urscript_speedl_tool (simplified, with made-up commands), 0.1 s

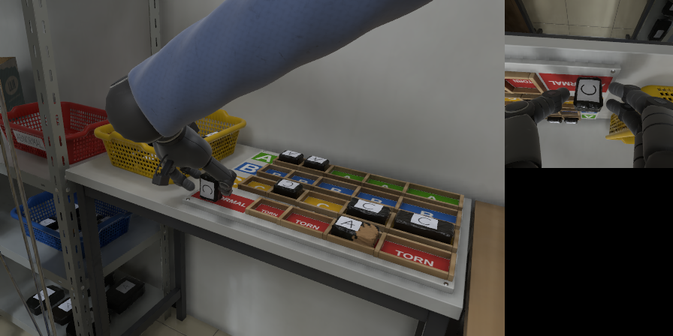R -74 351 735, 30 78 55, -87 -1 49, 61, tips 0 -43 177, 15 41 178, -15 41 178. Base. Camera 398, 2 39 92, 100 -5 0

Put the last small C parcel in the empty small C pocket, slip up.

speedl(in_tool([0.008, -0.004, -0.006, 0.00, -0.66, 0.00]), a=5)
rq_move(153)
set_thumb([0.000, 0.000, 0.000])
set_index([0.000, 0.000, 0.000])
set_middle([0.000, 0.000, 0.000])
set_base([0.000, 0.000, 0.00])
